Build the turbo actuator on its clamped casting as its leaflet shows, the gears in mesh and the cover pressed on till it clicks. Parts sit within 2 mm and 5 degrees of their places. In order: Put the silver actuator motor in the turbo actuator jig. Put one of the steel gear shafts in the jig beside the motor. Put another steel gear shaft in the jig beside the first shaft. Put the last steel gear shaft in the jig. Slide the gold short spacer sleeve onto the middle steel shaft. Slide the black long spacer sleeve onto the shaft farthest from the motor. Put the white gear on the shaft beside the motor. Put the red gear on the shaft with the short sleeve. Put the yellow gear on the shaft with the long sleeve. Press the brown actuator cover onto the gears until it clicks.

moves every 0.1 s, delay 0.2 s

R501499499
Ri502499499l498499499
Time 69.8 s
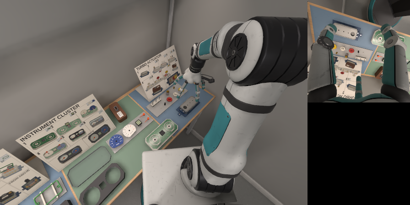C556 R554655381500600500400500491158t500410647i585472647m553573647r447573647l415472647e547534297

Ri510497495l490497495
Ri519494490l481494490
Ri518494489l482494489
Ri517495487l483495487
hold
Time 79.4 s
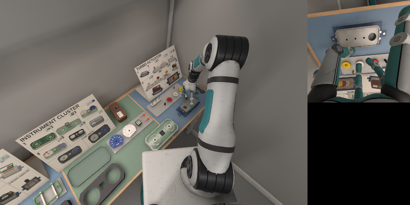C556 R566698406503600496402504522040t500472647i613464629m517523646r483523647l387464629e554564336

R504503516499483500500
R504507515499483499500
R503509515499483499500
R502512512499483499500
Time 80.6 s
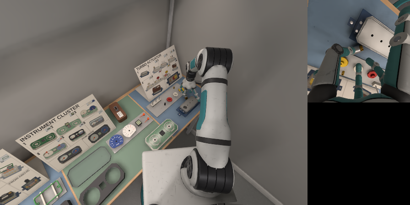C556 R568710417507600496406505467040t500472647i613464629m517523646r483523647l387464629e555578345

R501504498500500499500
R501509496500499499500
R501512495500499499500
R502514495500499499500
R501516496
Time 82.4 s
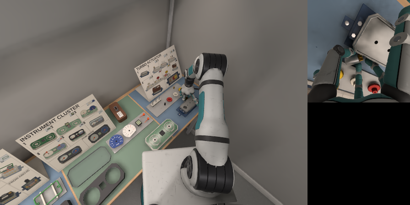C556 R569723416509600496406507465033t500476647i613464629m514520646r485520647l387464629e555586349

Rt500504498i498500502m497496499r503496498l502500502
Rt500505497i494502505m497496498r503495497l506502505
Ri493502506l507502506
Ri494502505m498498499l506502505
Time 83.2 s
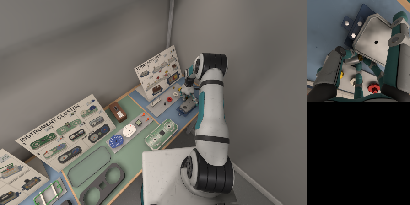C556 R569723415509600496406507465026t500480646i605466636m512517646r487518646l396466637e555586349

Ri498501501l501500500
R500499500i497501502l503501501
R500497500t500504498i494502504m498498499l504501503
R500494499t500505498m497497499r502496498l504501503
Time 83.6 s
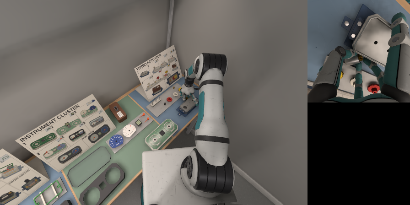C556 R569723415509600495406507465026t500479646i604466636m512516646r487517647l400467639e555587349

R500491499t500504498i494502504m498498499
R500489499i494502504m498497499l501501501
R500490499t500503499m499498499
R500490499i498501501l499500499
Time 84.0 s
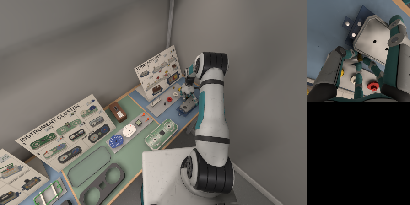C556 R569721415509600496406507465024t500481646i600467639m511516646r487517646l403468642e555585348

R501490499t500502499r501499499
R501490499t500502499i499500501m499499499r502499499l500500499
Rt500498502i516495488m501501502r499502502l484495488
Rt500497502i515495489m501501501r499502502l485495488
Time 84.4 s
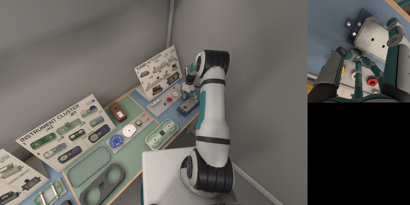C556 R569716415509600496406507465018t500484644i597469641m510514645r490514644l403469641e555581347

R500499499t500501500i508497494m499498500r501499500l492497494
Rt500499501i504498496m500501501r500500501l496498496
hold
Rt500498501
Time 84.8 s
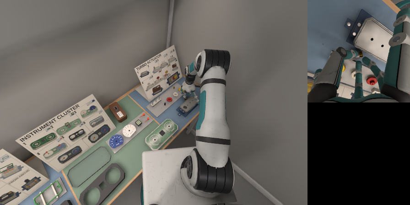C556 R569716415509600496406507465019t500483646i610464632m510514646r490514646l390464631e555581346

hold
Ri501500499
R499501499500501499500t500497500m502502500r498502500
R497504498501503498500t500494500m504505500r496505500
R496508497501504498500t500494500r496505500
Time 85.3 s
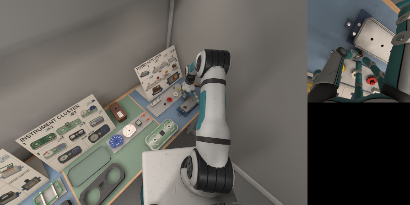C556 R569716415509600496406507466022t500481647i612463629m511515647r489515647l388463629e555581346

R496511497500504498500
R497512498500503499500
R498511498
R500508499
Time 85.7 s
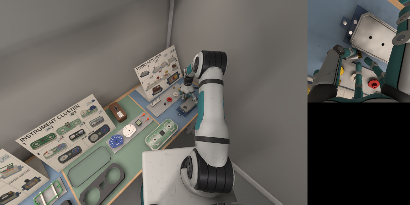C556 R567721415512599495405510471034t500475647i613463629m514520647r485520647l388463629e553584348

R501506499
R501504499
hold
hold
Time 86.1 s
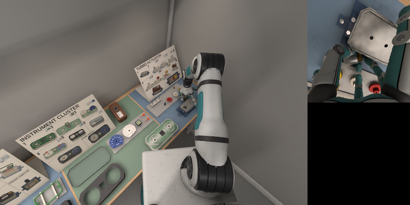C556 R567724415511599495405510471035t500475647i613463629m515520647r485521647l388463629e553586349

Rt500502500m499498500r502498500
Rt500505500m497495500r504496500
Rr504495500
R500500499500500500500t500501500m499499499r501499499
Rt500504498i499501502m498497498r502496498l501501501
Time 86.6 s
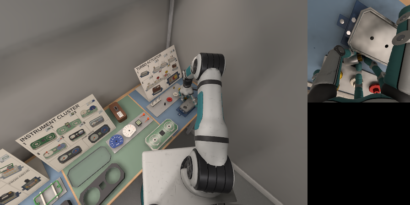C556 R567724415512599496405510471029t500478647i613463629m513518647r487518647l388463629e553586349

Rt500508496i495502504m496494496r504493496l504502504
Rt500511494i494502505m494493495r506491495l506502505
Rt500510495i494502505m495494496l506502505
Rt500506498i494502505m497498499r504494497l506502505
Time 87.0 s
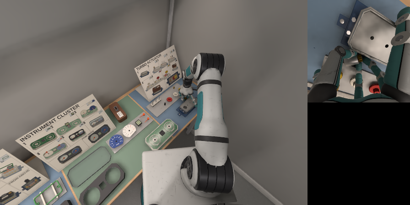C556 R567724415512599496405510471024t500480646i610465632m511514645r488517647l390464631e553587349

Ri494502505l506502505
Rt500506497i494502505m497497498r504493496l506502504
Rt500507496m496495497r505491495l506502504
R500498500t500509496i494502505m495495497r506491495l506502504
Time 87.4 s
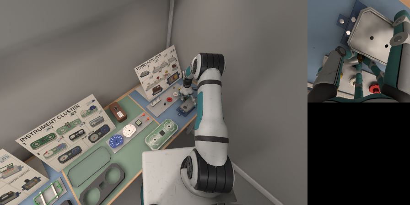C556 R567724415512599495405510471024t500480646i607465634m511515646r488517647l397467637e553587349

R499496500t500509495l506502504
R499493500i494502505l506503504
R499491500l506503504
R499489500i494502505
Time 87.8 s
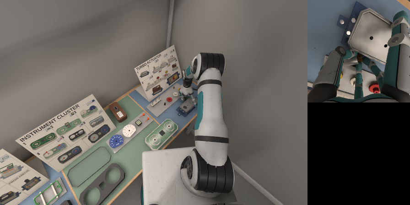C556 R567723415512599495405510472023t500480646i606465635m510514645r488517646l403467641e553586349

R499489500
R499488500
R499488500
R499492499t500507497m496497498r505492496
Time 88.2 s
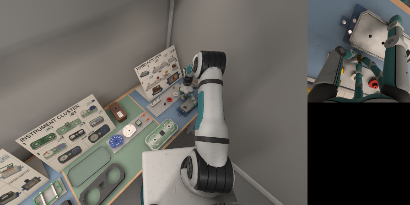C556 R567719415512599495405510472023t500480646i600467640m510514645r488517646l408469644e553583347

R500497499t500505498i499500501m497499499r504493497
Rt500506497m496498498r505492496
Rt500508496m496497497
R501498499t500509495m496496497r506491495
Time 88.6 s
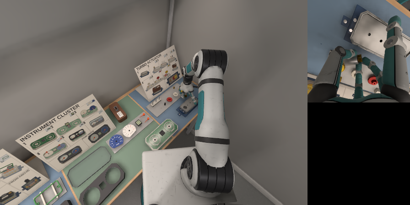C556 R566717415512599496405510471023t500480646i600467640m510514645r487517647l408470644e553581347

R501494499i501500499
R501488499501501500500
R501480498501506501500
R502475497501512502500
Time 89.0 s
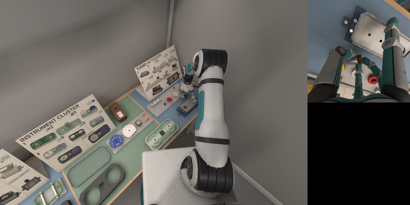C556 R566715415512599496405510472023t500480646i596469642m510514645r487517647l408470644e553580346

R504475495502516502500
R506478493502517502500
R510482490502518503500
R512487488502518503500
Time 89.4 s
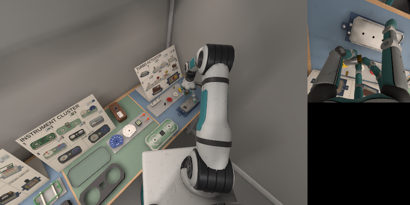C556 R568705414508600496401508493023t500480646i595469643m510514645r487517647l408470644e554572342

R514492485502517503500
R515497484502517503500
R516502483502518502500r507491494
R515507483502517502500
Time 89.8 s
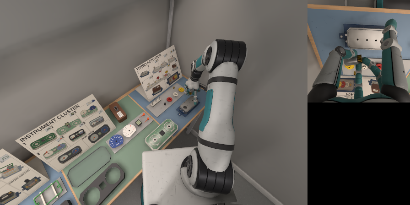C556 R573701409503600498401504516023t500480646i595469643m510514645r487517647l408470644e557568339

R510510488501512502500
R505511494500507502500
R502510499497503504500
R501507500494501507500
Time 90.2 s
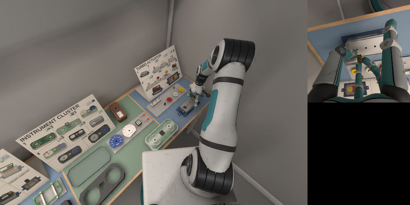C556 R577706403499600499408500538023t500480646i595469643m510514645r488517646l408470644e562567337

R501507500491500509500
R501507500491500510500
R501507500493500508500
R501506499495500505500
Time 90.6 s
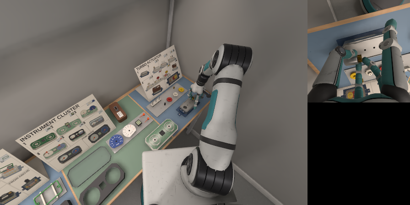C556 R577709403487598488408493540023t500480646i595469643m510514645r488517646l408470644e566575341

R500503499
R500500499500500501500
hold
hold
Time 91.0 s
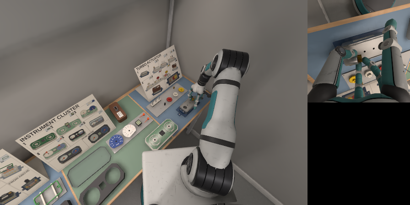C556 R578711403483597483409491540023t500480646i595469643m510514645r488517646l408470644e568580343

hold
hold
R499499499
hold
Rt499508496m496497498r507490494
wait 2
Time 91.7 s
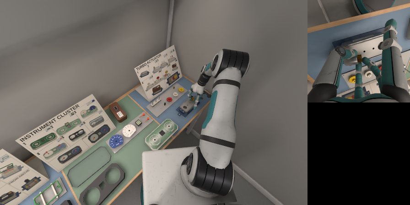C556 R577711403482597484409490540023t500480646i595469643m510514645r488517646l408470644e568579343

R501500501
R503500502500501500500
R503500502
R502499502
R502498502
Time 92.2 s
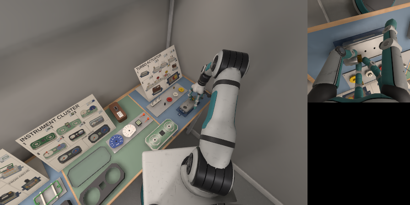C556 R578712404482597483409490541023t500480646i595469643m510514645r488517646l408470644e568580343

R503497502
R504497502
R504497502
R504496503
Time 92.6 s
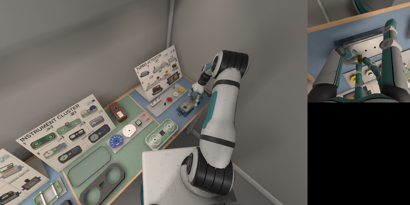C556 R579711405482597483409490541023t500480646i595469643m510514645r488517646l408470644e568581344

R505496503
R505497503
R505497503
R505497503500500499500
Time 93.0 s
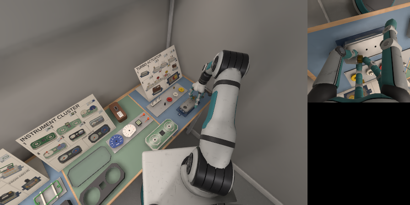C556 R580710406482597483409490541024t500480645i595469643m512515645r489518646l408470644e569581344

R505497503
R505498503502500498500
R505498503504500497500
R504498502504500496500
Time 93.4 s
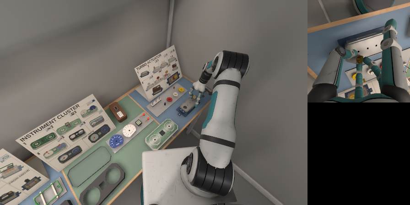C556 R581709407483597484409491541024t500480645i595469643m511516646r490518646l408470644e569581343

R503499501504500496500t499508496r503488494
R502499501504500496500
R502499501504500496500t499508496m499497498
R503499501504500496500
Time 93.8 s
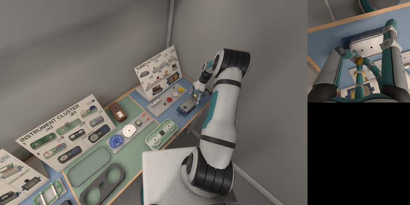C556 R582708408488599489409493541022t500480645i595469643m508514645r490518646l408470644e568579343

R503500501504500496500t499508496m500498500r502487495
R503500502504500495500
R503500502504500495500
R503501501504500496500
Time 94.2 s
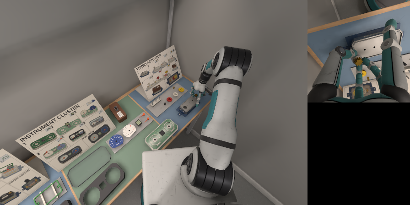C556 R583708409495600495408497540022t500480646i595469643m509514645r489517646l408470644e566575341

R503501501504500496500
hold
hold
hold
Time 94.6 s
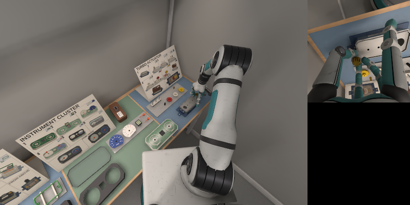C556 R584709410500600500408500540021t500480646i595469643m509513645r488516646l408470644e566574341

R499496498
R497494496
R492494491
R487497486
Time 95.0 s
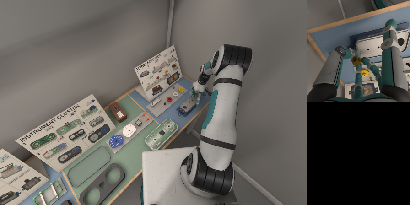C556 R584708409500600500408500540022t500480646i595469643m509513645r487516646l408470644e565573340

R484498483
R484499483t499509496m501499500r506488493
R486501485
R489503488
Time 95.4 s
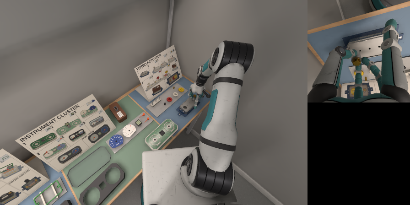C556 R578707403500600500408500540022t500480646i595469643m509513645r487516646l408470644e562568338

R493506493t499509495m497496497r506489494
R498506497t499507497i504499498m497497498r505492496
R500504499t500502499i501500499m499500500r501497499
Rt500499500i499500500m501501501r499500500
